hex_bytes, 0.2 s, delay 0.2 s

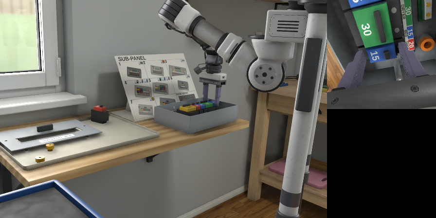R 220 314 1443, 0 100 0, -69 0 72, 53. Base. Camera 407, 1 24 97, 100 -4 0

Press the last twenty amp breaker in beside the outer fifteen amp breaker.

9C18F970E683806B19847800800800
